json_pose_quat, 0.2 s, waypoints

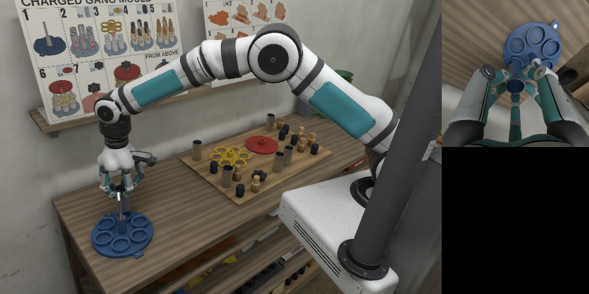R 459 533 123, 0 0 -100, 8 100 0, 32, tips 0 -23 146, 22 -7 146, 14 19 146, -14 20 146, -22 -7 146. Base. Camera -305 629 723, 76 -40 -52, -42 -90 7
{"arm": {"position": [0.459, 0.533, 0.123], "rotation": [0.002, -0.042, -0.999, -0.002], "gripper": 0.032, "thumb": [0.000, -0.023, 0.146], "index": [0.022, -0.007, 0.146], "middle": [0.014, 0.019, 0.146], "ring": [-0.014, 0.020, 0.146], "little": [-0.022, -0.007, 0.146]}, "base": [0.000, 0.000, 0.000]}

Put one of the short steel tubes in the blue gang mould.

{"arm": {"position": [0.461, 0.535, 0.100], "rotation": [-0.001, -0.039, -0.999, -0.002], "gripper": 0.017, "thumb": [0.000, -0.014, 0.141], "index": [0.010, -0.005, 0.140], "middle": [0.004, 0.008, 0.139], "ring": [-0.005, 0.008, 0.139], "little": [-0.009, -0.003, 0.140]}, "base": [0.000, -0.001, 0.000]}
